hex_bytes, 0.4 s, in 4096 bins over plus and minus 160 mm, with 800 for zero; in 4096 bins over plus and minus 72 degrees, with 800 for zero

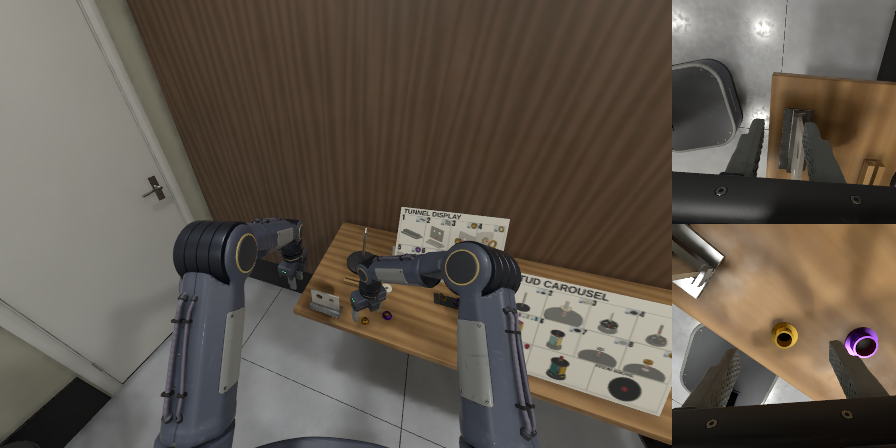R 107 719 455, 0 100 0, 91 0 42, 80. L -138 621 516, 0 100 0, 34 0 94, 34. Base. Camera 774, 0 59 81, 100 0 0

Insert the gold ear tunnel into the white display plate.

80A801997800800800910800800800800800800B02800800800
